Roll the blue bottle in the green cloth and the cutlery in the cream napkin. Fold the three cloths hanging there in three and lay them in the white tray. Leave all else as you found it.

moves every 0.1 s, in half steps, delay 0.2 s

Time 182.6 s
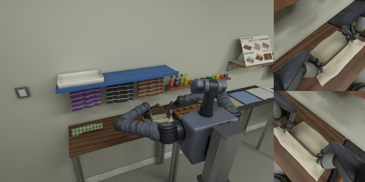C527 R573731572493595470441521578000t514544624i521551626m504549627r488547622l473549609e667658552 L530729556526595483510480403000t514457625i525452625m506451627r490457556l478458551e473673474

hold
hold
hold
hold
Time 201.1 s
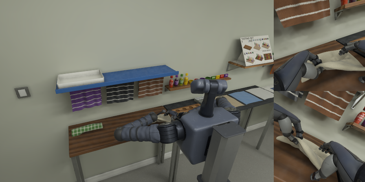C527 R569731566463589525466462586086t513495624i521596625m504597625r487597622l473596606e671674549 L541728560534588534536521409000t518456622i524443625m506447623r490457556l478458551e474687466

R487506511492502488500t502503501e471482510 L497498499505502487500
R492504506494502492500 L500500500504502489500m500502499
R495502503496502496500
R499502503t501502500 L500500500
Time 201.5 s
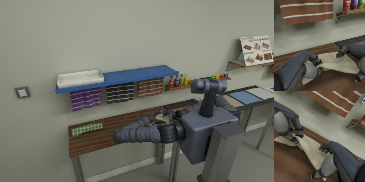C527 R567732567472594518464473589084t515497625i521596625m504596625r487597622l473596606e665670552 L540727560544583536536520409000t517456623i523443625m505447623r490457556l478458550e472688462

hold
Rt499500500
R500500500
R500498500t499499500 L500502500500500504500t499493498l500500501
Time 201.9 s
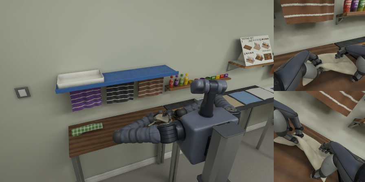C527 R566733568475595516465476590082t516499625i521596625m504596625r487597622l473596606e664669552 L541727560546581536536520409000t517456622i523443625m506447623r490457556l478458550e472688462

R504492503 L502502499497498513500t499498499i500504499m501500500r500502504l500500503
R506486504t499499499 L505502497496496520500t498505501i500501500m501497501r500504505l501502506
R508486503 L506500499498496523500t498507502i500500501m500496502r500502509l501502505
R506486504499500498500t500501500i500498500m500499500r500498500l500499500 L505502497496496520500t498511502i500496501m500493502r500501506
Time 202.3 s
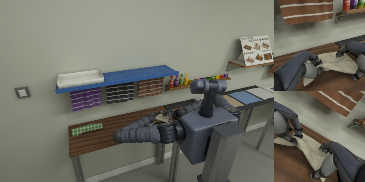C527 R567732568475595516465475590082t515499625i521596625m504596625r487597622l473596606e664669552 L540727560540584536536522409000t517457623i524443625m506446624r490458558l478458552e472688463

R504486504t500509501i500494501m500496500 L502502495497498513500t499507501i500496500m500495501r500500504l500500502
R503488505497500499500t500503500i500499500m501500500r500497500l500499501 L502502495498502505500t500506500i500495500m500494500r500500502
R504490507495500498500t500509500i500497500m500498500 L501502493499502503500m500497500l500500502
R504488509t500499500i500500499m500497500r500498500l499500500 L503500492499500503500t500505500i500495500m500495500
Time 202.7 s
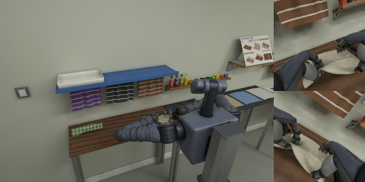C527 R568729569475596515465476590076t515502625i521592626m504594625r487595622l473593608e666667552 L541728559529589535535524409012t515467625i524440625m506440626r490460565l478460557e474688467

R504488509497500499500t500505500i500498500m500497500r500498500 L504500494497500504500t500504500
R505488506497500499500t501512500i500494501m500495500r500496500l500498501 L502500495498502505500t500506500i500494500m500495500
R504488507496500497500t500500499i500498500m500499500r500497500 L502502495i500496500l501501501
R504488507496500497500t500506500i500494500m500496500r500496500l500497501e503482501 L502502495499500503500t500505500i500494500m500495500
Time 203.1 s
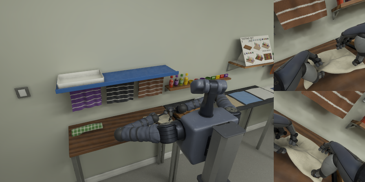C527 R569726571476596513464479591070t515506625i521591625m504592625r488592622l472593608e667665552 L541728558527590534533524409022t515471624i524435625m506435625r490460566l478460558e474688467

R504488507496500500500t499494500i500500499m500498500r500498500e504482500 L501500493499502503500t500504500m500496500
R504488509496500500500t500499500i500501500m500499500r500497500l500497501 L503500492499502503500t500505500i500495500m500494500
R506490508496500497500t500497500i500500499m500498500 L504502494497500504500m500496500
R504488509496500497500t500501500i500499500m500499500r500497500l500497500 L502500495498500505500t500506500i500495500m500495500
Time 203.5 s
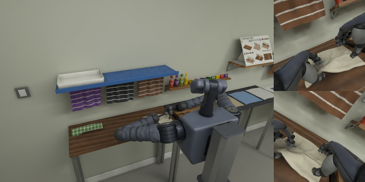C527 R570724572477597510464482592061t515511625i521586625m504588625r488589622l472590609e668661552 L541728557525591533532524408032t515476624i524429626m506430625r490460566l479461559e474687467

R504488509t501509500i500494500m500497500 L502500495
R504490512496500497500t500502500i500497501m500499500 L500492496497502504500t500505500i500495500m500496500
R501494520496500496500t500510499i500493500m500496500 L497472499492502506500i500497500e495470518
R496496533496500496500t500496500i500501500m500498500r500499500 L489458510485502510500t500505500i500495500m500495500
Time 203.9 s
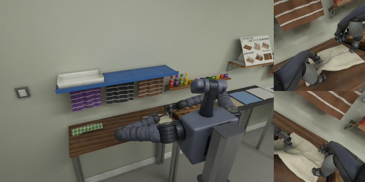C527 R571721574479597507464485592057t515513625i521584625m504586625r488585622l472587609e669659552 L542729555523592532531524408044t515483624i524424626m506424625r490460566l479461559e474687467

R493498548493500495500t500496500 L481460525478504513500
R490500552493500495500t500495500i500502500m500499500r500498500l500499500 L471470545478504513500t501504500i500496500m500496500
R490502543496500496500r500499500e480490505 L464484562483504511500
R491504531i500499500r500499500l500499500e482494504 L460496573486504507500t500502500i500498500m500498500
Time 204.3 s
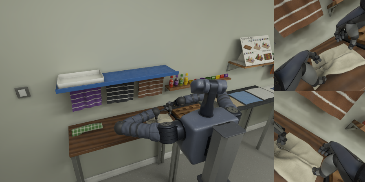C527 R570721582483598503464491593057t515511625i521583625m504584625r488585622l472587609e667657552 L539721558516597520527515405054t514488624i524419626m506419626r490460566l479461559e474679473

R493506521499500498500m500499500 L460498578489504505500t500502500
R495506513499500498500 L465500569494504505500i500499500m500498500
R499504507499500498500 L476500550497502504500m500499500
R499502503 L486498529499500503500
